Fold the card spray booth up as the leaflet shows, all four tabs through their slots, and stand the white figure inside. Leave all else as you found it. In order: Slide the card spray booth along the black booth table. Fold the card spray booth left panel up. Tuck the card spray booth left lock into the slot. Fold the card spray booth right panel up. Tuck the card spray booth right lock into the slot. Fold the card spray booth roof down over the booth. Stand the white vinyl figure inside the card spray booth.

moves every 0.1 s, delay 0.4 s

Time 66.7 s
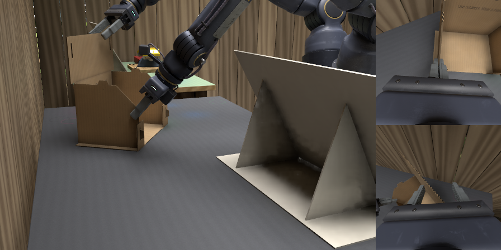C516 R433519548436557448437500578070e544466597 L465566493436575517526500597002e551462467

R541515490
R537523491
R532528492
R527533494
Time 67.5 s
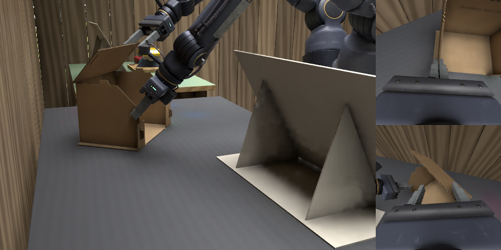C516 R461528540436557449437499578070e554452608 L465566493437575518527500596002e551462467

R503513500
R502513500
R501512500
R501507500
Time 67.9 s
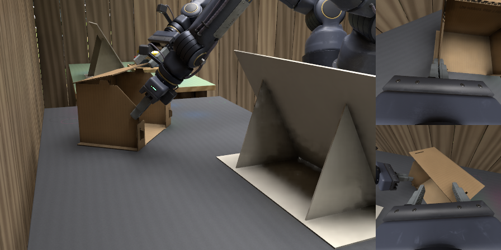C516 R467538539436557449437499578070e550459613 L465566493437575518527500596002e551462467

R502506500
hold
hold
hold
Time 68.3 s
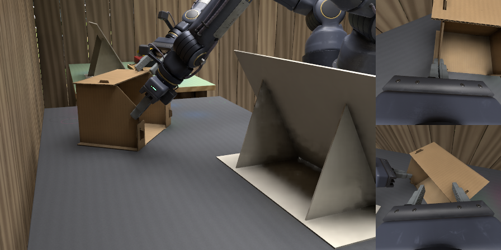C516 R468543539435557449437499578070e548462614 L465566493437575518527500596002e551462467

R504496503 L503506500500499498540
R508487506500500498510 L503502500500499498540
R510478513500502499500 L503502500500499498540
R513476522499505500500 L504501500500499498540
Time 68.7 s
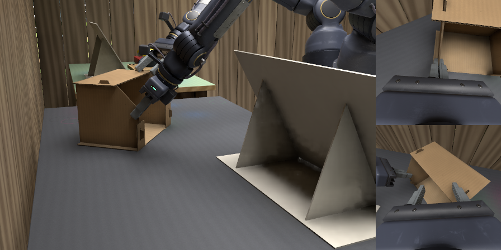C516 R468544538435556449437499578070e548463615 L465566493437575518527500596002e551462467

R510488536499510500500e517483515 L510499498500500499540
R506503549500514500500e512492518 L517498495500500500534
R503513554500516500500e508501521 L524493491
R503516554500516500500e505506522 L526485488500501501500
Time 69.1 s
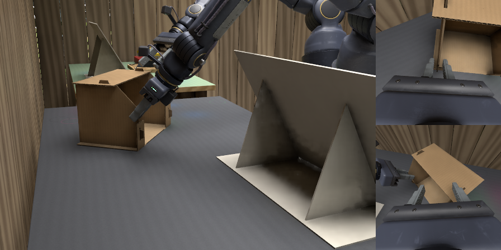C516 R471538542435557450439499579070e552457616 L465567493438576518527500596029e551462468

R503517554500516500500e504507521 L520476481501503503500
R504518555500517501500e503509520 L511469473502505505500
R504520554500517501500e501511519 L502464467503507507500
R503521552500517500500e500513517 L497463466503507507500
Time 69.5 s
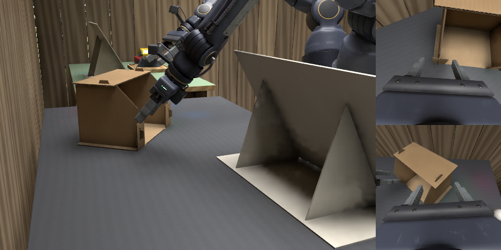C516 R473540562426557463455500590080e558453624 L473565491438576518527500596070e554460463

R503522552500517500500e499514516 L494462465503507508500
R504524552500516500500e499516515 L494462466503508508500e529506471
R505524550500516501500 L495462466504508508500
R505523547500516501500 L496464468504507507500
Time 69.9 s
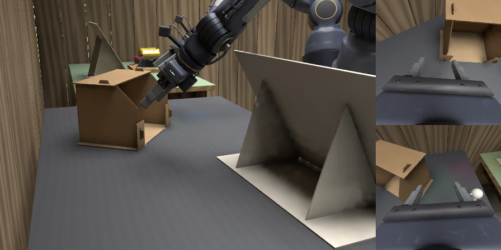C516 R474547585419556482478500598080e559457633 L477552479434571524534499594070e567455450

R504520538500513500500 L497470474503505506500
R503514527500509500500 L498479482502504505500
R502507514 L499489491
hold
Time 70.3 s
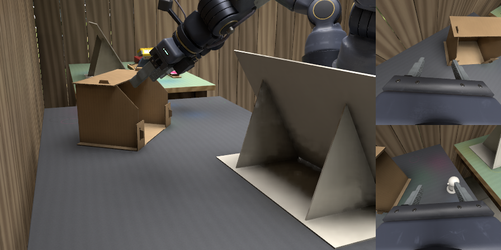C516 R476557606417556501502500600080e559463640 L474536465430562535544499590070e579456438

hold
hold
hold
hold
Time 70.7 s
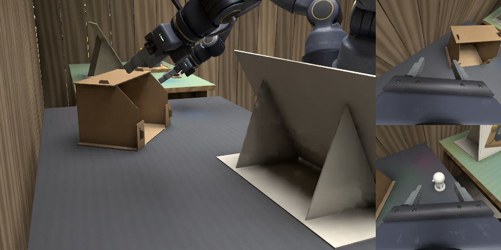C516 R476562615418556510512500599080e559468643 L473529458428558540548500588070e584458434

hold
L501499501
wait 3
R493504502
R485509503
R477515504
R474517504
R474517504
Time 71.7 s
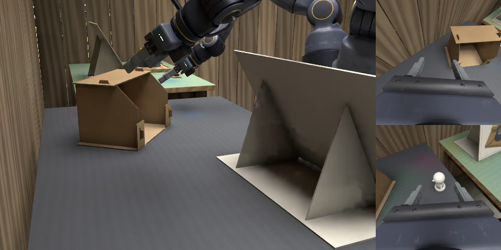C516 R476562615418556510512500599080e559468643 L473529459428557540548499588070e584458434

R477515503500500500472
R481513503
R485510503
R491505502
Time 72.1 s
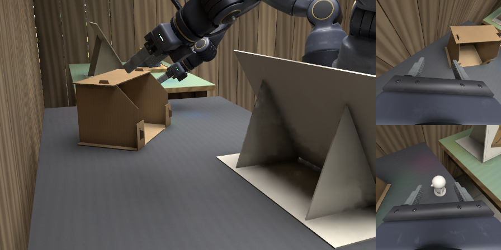C516 R469567616418556510512500599080e555474642 L473529458428557540548499588070e584458434

hold
hold
R502499500500500500460
R501499500500500500460
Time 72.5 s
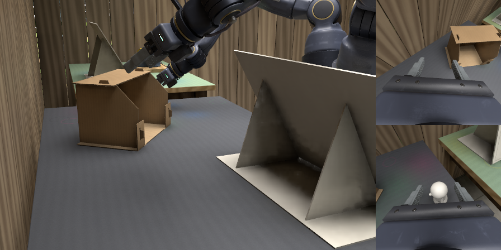C516 R459574617418556510512500599079e550482640 L473529459428557540548499588070e584458434

R501499500500500500460
hold
hold
hold
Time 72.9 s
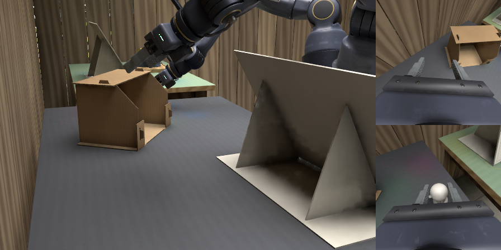C516 R458574617418556510512500599045e550482639 L473529459428557540548499588070e584458434

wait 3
R501493501
R501485501e501487495
R501475500
R501471500
R501473501
R501481500
